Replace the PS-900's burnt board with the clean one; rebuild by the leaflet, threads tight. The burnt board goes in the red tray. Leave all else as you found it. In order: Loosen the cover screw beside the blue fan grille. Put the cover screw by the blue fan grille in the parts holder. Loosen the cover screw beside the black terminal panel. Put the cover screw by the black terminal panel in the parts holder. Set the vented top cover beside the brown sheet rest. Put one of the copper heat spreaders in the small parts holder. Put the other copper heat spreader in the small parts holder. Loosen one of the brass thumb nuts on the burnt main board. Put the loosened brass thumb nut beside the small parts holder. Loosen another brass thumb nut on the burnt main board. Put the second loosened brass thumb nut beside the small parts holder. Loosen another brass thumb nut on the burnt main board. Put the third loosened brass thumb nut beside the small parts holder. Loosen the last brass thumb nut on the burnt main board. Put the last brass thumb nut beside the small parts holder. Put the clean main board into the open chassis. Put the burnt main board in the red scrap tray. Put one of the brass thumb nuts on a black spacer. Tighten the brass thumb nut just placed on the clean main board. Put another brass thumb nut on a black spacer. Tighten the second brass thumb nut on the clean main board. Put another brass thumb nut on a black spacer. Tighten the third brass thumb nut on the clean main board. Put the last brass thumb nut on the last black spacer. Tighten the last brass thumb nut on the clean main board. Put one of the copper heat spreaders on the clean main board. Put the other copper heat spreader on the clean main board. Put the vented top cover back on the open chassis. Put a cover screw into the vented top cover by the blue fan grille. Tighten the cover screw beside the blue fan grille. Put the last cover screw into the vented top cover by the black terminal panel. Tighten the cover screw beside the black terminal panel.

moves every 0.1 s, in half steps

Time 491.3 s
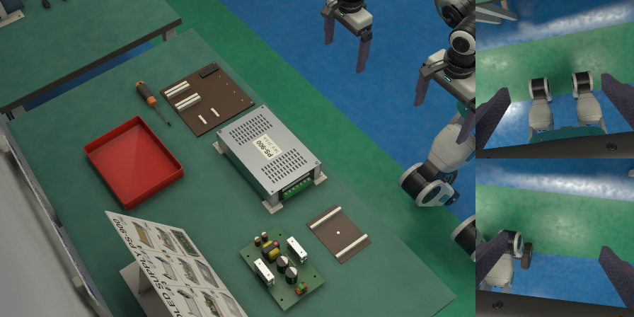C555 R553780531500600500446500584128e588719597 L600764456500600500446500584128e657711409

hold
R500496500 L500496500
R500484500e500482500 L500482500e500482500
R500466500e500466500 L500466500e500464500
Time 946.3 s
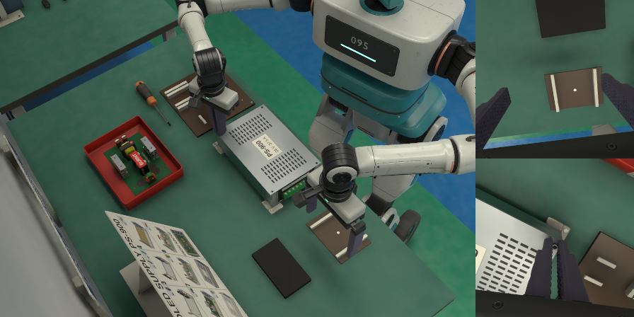C555 R464803487500600500426500567008e448749559 L532782396500600500443500582128e606717403

R496500500500622500500
R496500500498622501500
R496500502499622503500
R496500502501620502500
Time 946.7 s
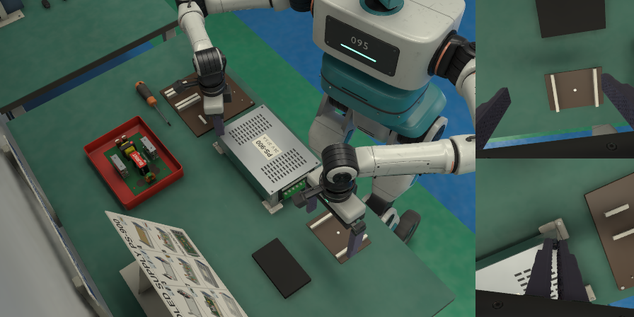C555 R464803487500600500507500600008e448750559 L532782396500600500443500582128e606717403

R496500502500620500500
R496500502500622500500
R496500502501622502500
R496500502503622501500
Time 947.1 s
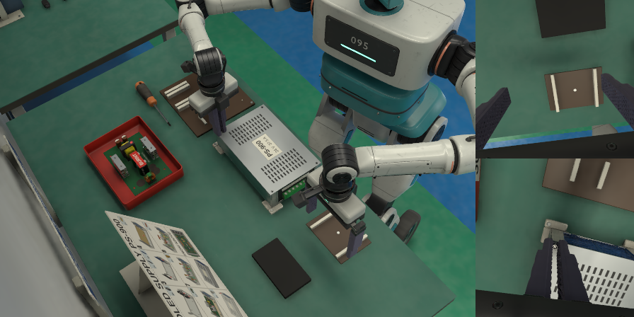C555 R464803487500600499582500557008e448751559 L532782396500600500443500582128e606717403

R497500504500622500500e501496497
R497500504500622500500
R497500504500622500500
R497500504503620501500
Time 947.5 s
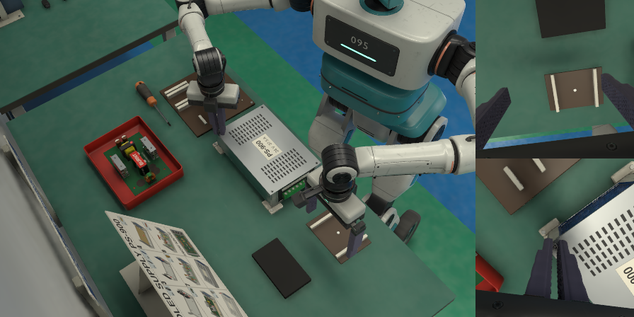C555 R464803487500600499596499471008e448751559 L532782395500600500443500582128e606717403

R499500503503620501500
R499500503500622500500
R499500503500620500500
R499500503502620499500
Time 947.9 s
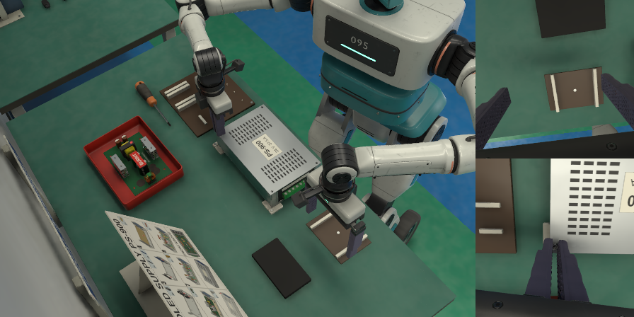C555 R464803487500600499536499407008e448752559 L532782396500600500443500582128e606717403

R499500503502620499500e500498496
R499500503500620500500
R501498502501618502500
R500498500502618499500
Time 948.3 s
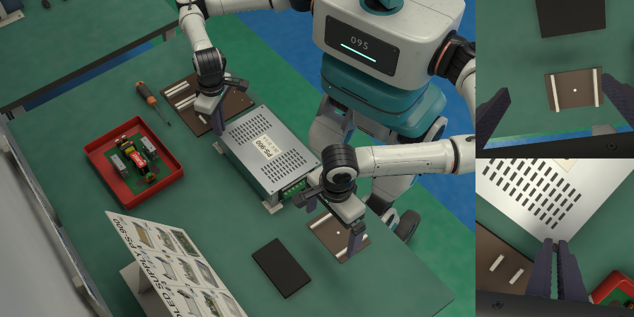C555 R464803487500600500449499414008e449752559 L532782396500600500443500582128e606717403

R500498500500604500510
R500498500500520500507
R498498501500430500500
R500500500500388500500
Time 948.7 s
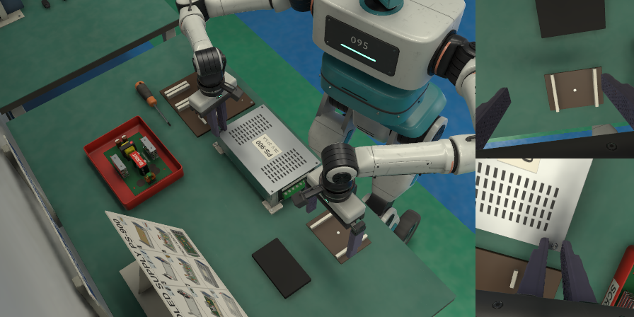C555 R464803487500600500435500424018e449753559 L532782396500600500443500582128e606717403

R500502500500382500500
R500500500500380500500e498488501
R500498500500380500500
R500500500500380500500
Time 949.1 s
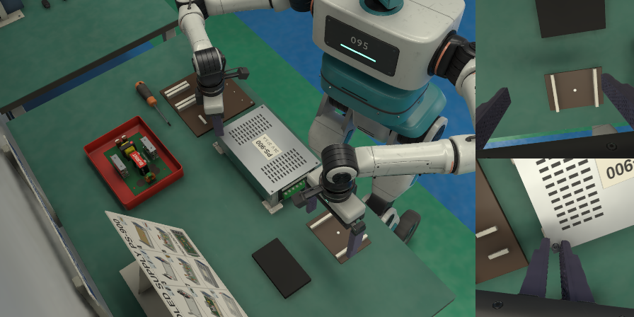C555 R464803487500600500520500402015e448751559 L532782396500600500443500582128e606717403

R500500500500382500500
R500500500500382500500
R500500500500380500500
R500502500500380500500
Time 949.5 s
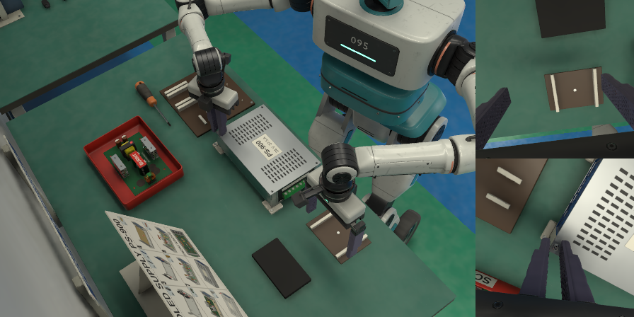C555 R464803487500600500589500454015e448751559 L532782396500600500443500582128e606717403

R500500500500382500500
R500500500500382500500
R500500500500380500500
R500500500500380500500
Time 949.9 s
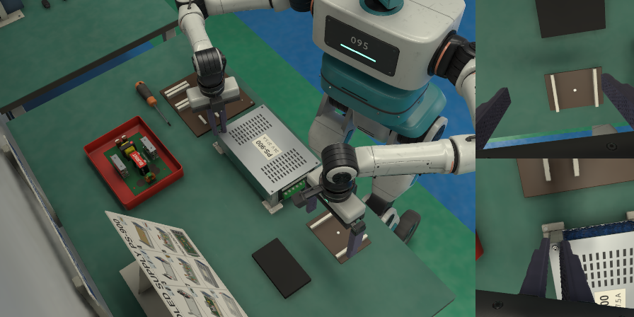C555 R464803487500600500591500541015e448751559 L532782396500600500443500582128e606717403

R500500500500380500500e499492503
R500500500500382500500
R500500500500382500500
R500500500500380500500
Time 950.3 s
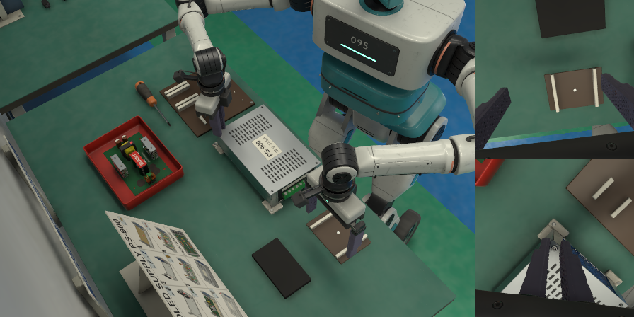C555 R464803487500600500536500593015e448750559 L532782396500600500443500582128e606717403

R500500500500380500500
R500500500500382500500
R500500500502382499500
R500500500502380499500
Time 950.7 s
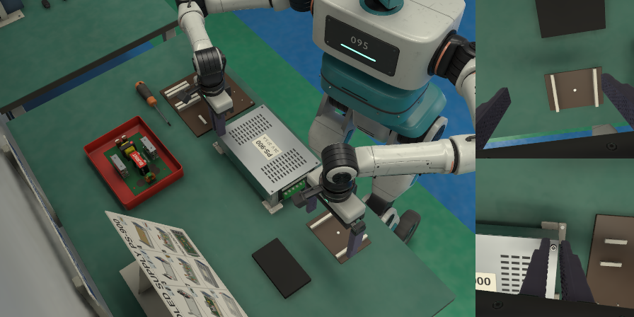C555 R464803487500600500440500580015e448750559 L532782396500600500443500582128e606717403

R502500499500380500500
R502500499500382500500e499492498
R500500500500390500485
R498500501500430500500
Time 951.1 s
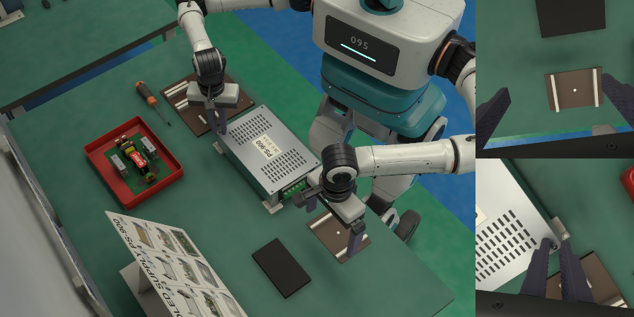C555 R464803487500600500400500505015e448749559 L532782396500600500443500582128e606717403

R500500500500474500500
hold
hold
hold
hold
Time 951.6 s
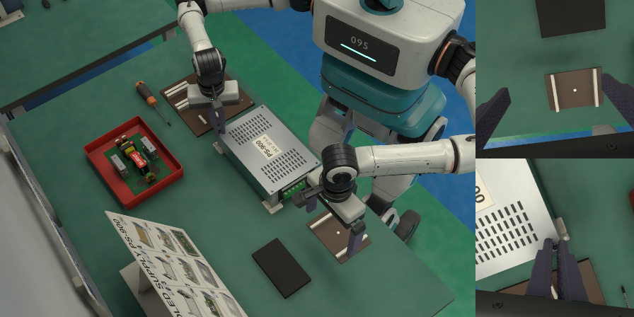C555 R464803487500600500400500493007e448749559 L532782396500600500443500582128e606717403

R498500501498546501500
R498500501498592501500
R498500501500610500500
R498500501502612499500
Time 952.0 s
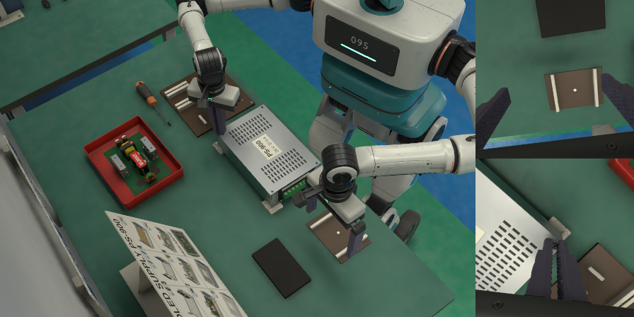C555 R464803487500600499411500546007e448749559 L532782396500600500443500582128e606717403

R498500501500612500500
R498500501501612502500
R496500502500612500500
R496500502500612500500e500496500
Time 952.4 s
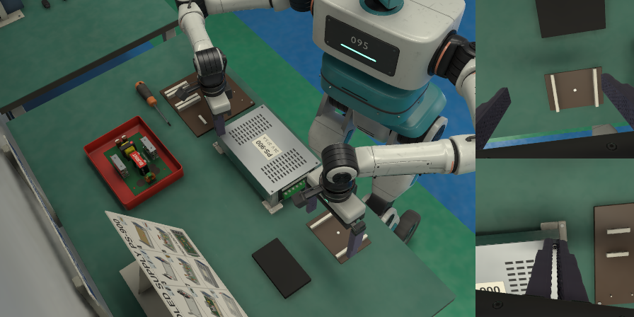C555 R464803487500600500474500597007e448750559 L532782395500600500443500582128e606717403

R496500502500612500500
R496500502500612500500
R496500502500612500500
R496500502501612502500
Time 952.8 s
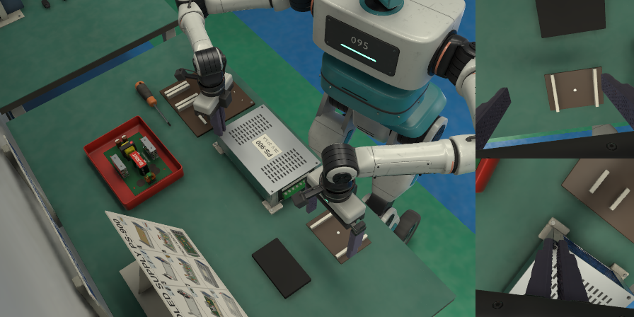C555 R464803487500600499554500584007e448750559 L532782396500600500443500582128e606717403

R496500502503612501500
R496500502502612499500
R497500504500612500500
R497500504501612502500e499496503
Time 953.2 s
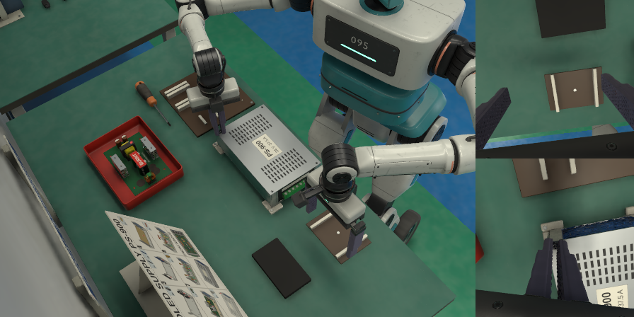C555 R464803487501600500596499526007e448751559 L532782396500600500443500582128e606717403

R497500504501612502500
R497500504501614502500
R499500503500614500500
R498500501500614500500
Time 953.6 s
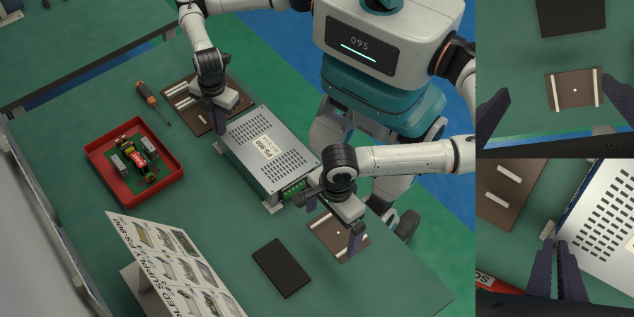C555 R464803487500600499578500438008e448751559 L532782396500600500443500582128e606717403

R498500501500612500500
R498500501502612499500
R498500501502612499500
R498500501501612502500
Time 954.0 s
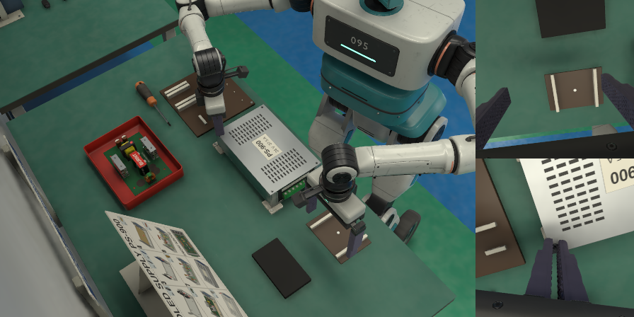C555 R464803487500600500506500400007e448752558 L532782396500600500443500582128e606717403

R499500503501612502500e499494503
R501500502500610500500
R500500500499612498500
R500498500500604500500
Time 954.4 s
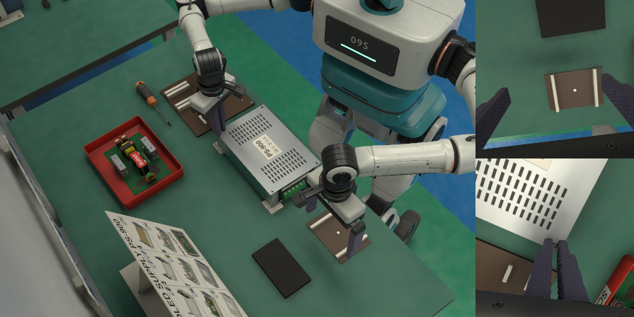C555 R464803487500600500430500429008e448752559 L532782396500600500443500582128e606717403

R500496500500566500500
hold
R499494498
hold
